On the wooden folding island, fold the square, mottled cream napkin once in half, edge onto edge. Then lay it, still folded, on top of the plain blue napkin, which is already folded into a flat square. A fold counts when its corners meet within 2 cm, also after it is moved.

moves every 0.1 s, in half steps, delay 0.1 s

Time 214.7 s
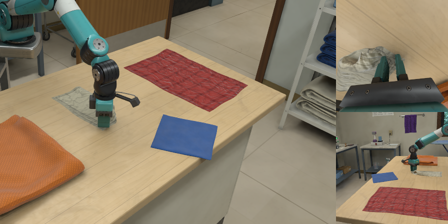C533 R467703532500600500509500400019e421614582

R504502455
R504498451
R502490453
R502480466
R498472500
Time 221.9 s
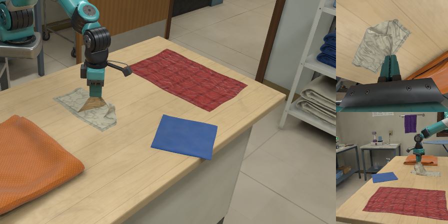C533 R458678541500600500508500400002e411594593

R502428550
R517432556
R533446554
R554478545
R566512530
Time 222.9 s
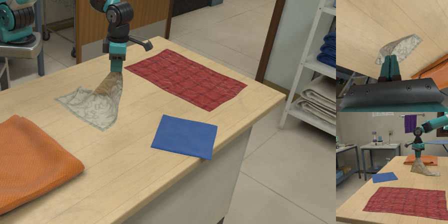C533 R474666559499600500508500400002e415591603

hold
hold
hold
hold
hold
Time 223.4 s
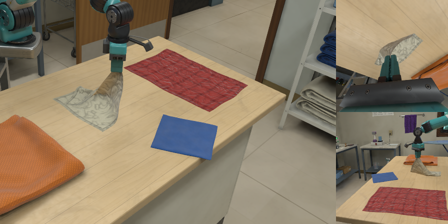C533 R474666559500600500508500400002e415591603

hold
hold
R511518493
R522536483
R522548469
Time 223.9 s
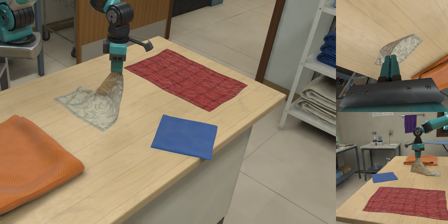C533 R474667558500600500508500400002e416591603

R508542457
R491540447
R477536445
R465534448
R462536455
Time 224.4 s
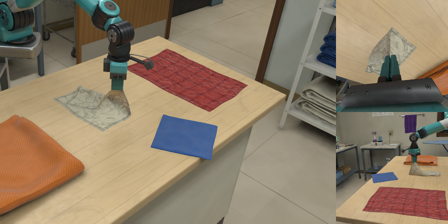C533 R475678547500600500508500400002e420600594

R460540457
R464544458
R473546459
R483550460
R491548463
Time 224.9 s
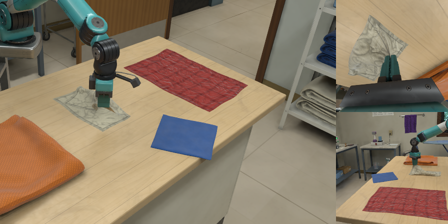C533 R466689535500600500509500400002e418605586

R498544468
R505538475
R510534483
R511528489
R509522491
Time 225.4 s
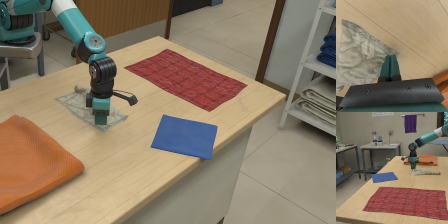C533 R465700528500600500508500400002e420614580

R505512495
hold
hold
hold
hold
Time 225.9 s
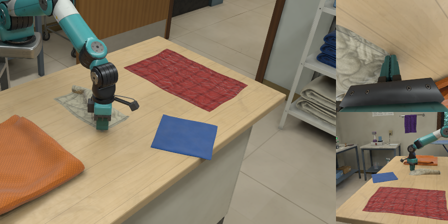C533 R467703526500600500508500400002e421617579

hold
hold
hold
R500500500500500500517
hold
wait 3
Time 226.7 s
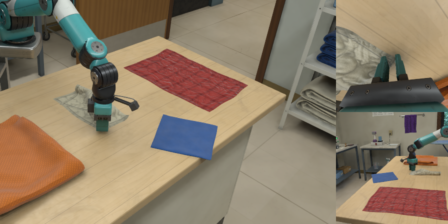C533 R467703526500600500508500400019e421617579

R501500490
R501502476
R502504466
R501502464
R501492464
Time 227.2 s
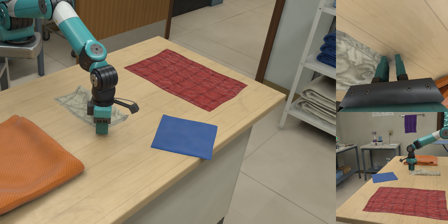C533 R467703522500600500509500400019e421621577

R502480469500500498500
R501472494
R497472527
R498480545
R498490547
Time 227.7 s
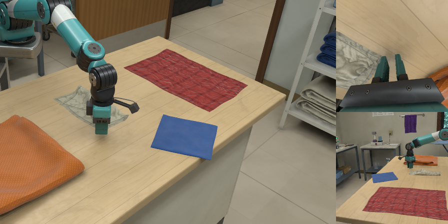C533 R467699519501600500509500400019e420621575

R498500533
hold
hold
hold
R494492503500488500516
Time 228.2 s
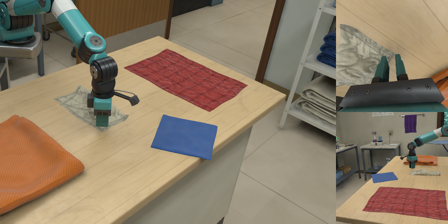C533 R467698526501600500508500400019e420615579

R487484506500474502500
R472474514500456502500
R461470523500444500500
R448466533500436500500
R441472542500434500500
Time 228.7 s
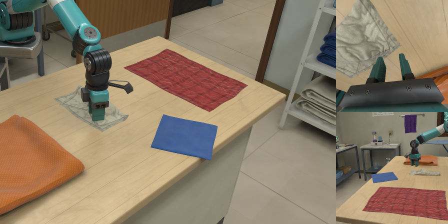C533 R460692529500600500542500409035e416608582

R430478551500434500500
R423484560500432500500
R418494569500434502500
R418506571500440502500
R423524573500450502500
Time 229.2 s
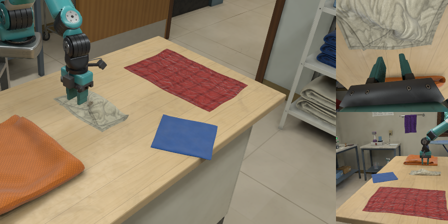C533 R441688545500600499586500448035e405591592

R434538567502460500500
R456544552502474500500
R478538531500488500500
R492526515
hold
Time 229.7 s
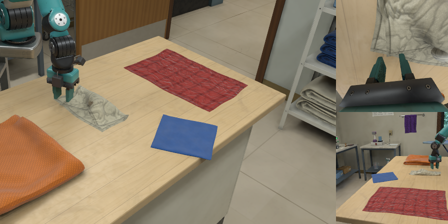C533 R429698558500600500596500472035e400586597

hold
hold
R500514500
R498528502
R496530502
R498520502
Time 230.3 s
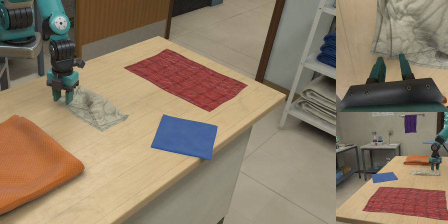C533 R429701558500600500596500472035e401588595

R500510500
R500504500500500498500
hold
hold
hold
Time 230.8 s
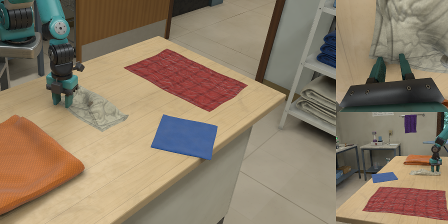C533 R428704558501600500596499472035e402589593

R500500500
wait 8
R500500500500500498500
R500502500499500496500
R500502500501500496500
hold
R500500500500500500500
hold
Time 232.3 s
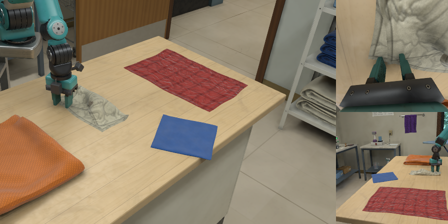C533 R429704558503600500596497472034e401589593

hold
hold
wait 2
R500500500500500498490
R500500500500500498490
R500500500500500500490
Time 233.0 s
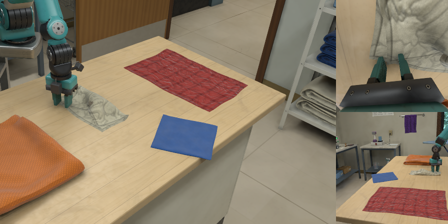C533 R429704558504600500596496472024e401589593

R500500500500500500490
R500500500500500500490
R500500500500500500493
R500500500500500500494
hold
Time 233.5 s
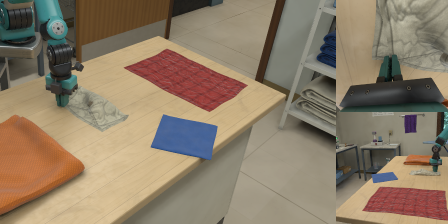C533 R429704558504600500596497472001e401589593

hold
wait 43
R499488492501508504500
R496476484501516508500
R495476476501534506500
R493486477500548502500
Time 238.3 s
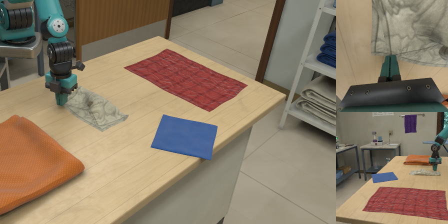C533 R428701556500600500593500464001e401588593

R493496479500552500500
R496500482500548500500
R499502490500530500500
hold
hold
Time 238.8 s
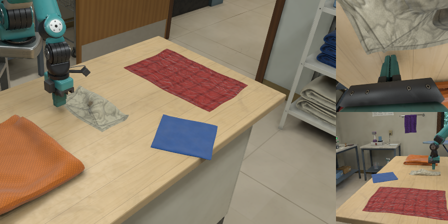C533 R427700552500600500574500432001e400589592

R510504501501498504540
R520508501501498506540
R526512501501498504529
R524510499
R516506500
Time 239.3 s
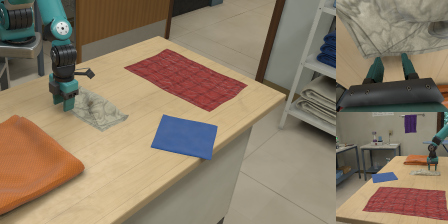C533 R431702552498600501574502433044e403591591

hold
hold
R502504502
R504510501
R504512501
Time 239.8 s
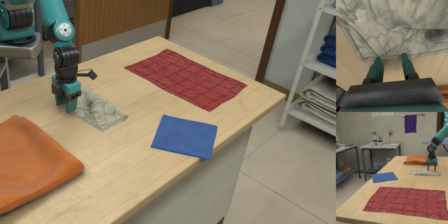C533 R433703552498600501575502433044e404592591

R502510500
hold
hold
R500506502
R500508502498500500500
hold
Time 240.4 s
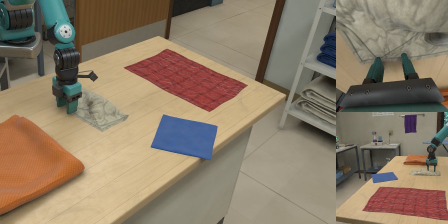C533 R433704552498600500575501433044e405593590

hold
R487508510500500502540
R474508519500500502540
R470508520500500502540
R480508515500500502525
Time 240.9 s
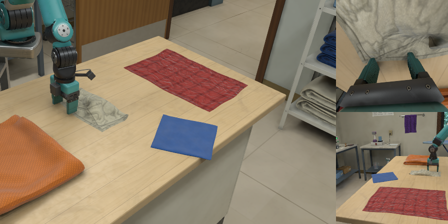C533 R430704554499600500575501433080e404591591

R489508507
hold
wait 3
R496500502502502502500
R496488501502502500500
R503464496502504500500
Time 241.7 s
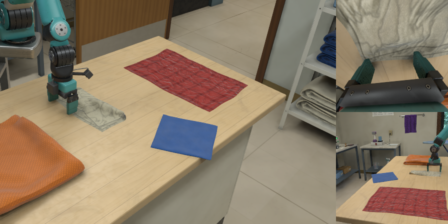C533 R428704555499600500574501433094e403590592

R517444488500510500500
R542440468500522500500
R566446449500534500500
R583468437500540502500
R588490434500540500500
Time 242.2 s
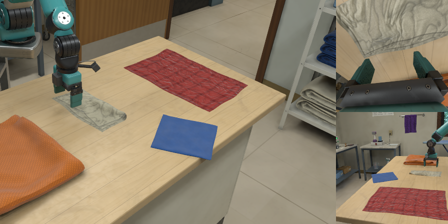C533 R436692549499600501563501423094e402588594

R592510432500534500500
R584516435500526500500
R570518449500516500500
R549514461
R527508478
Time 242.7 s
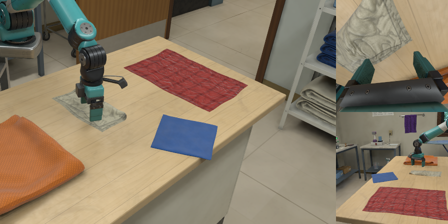C533 R458692533499600502540502408094e414604584

hold
hold
hold
R494500501496488497478
R486502500494474497500
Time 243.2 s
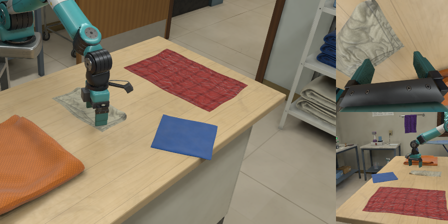C533 R461694530499600501541501409094e416608582

R478504499496458497500
R472510500500446500500
R466520504500440500500
R465530509500444500500
R473536510500462500500
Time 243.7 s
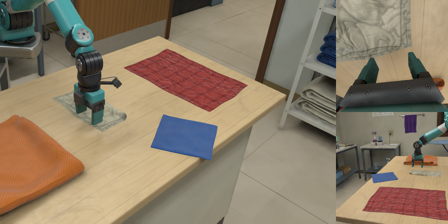C533 R454697531501600499575498434072e413605583

R487536510500482500500
R497530508500494500500
R501518504
R500512502
R500510502
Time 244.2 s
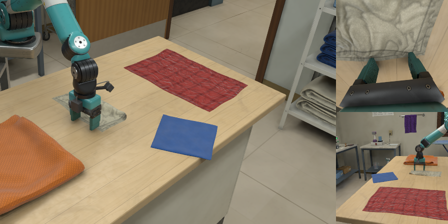C533 R452704532501600499583498445072e413606581

hold
hold
R500508502498500500500
hold
R500508502500500502500
hold
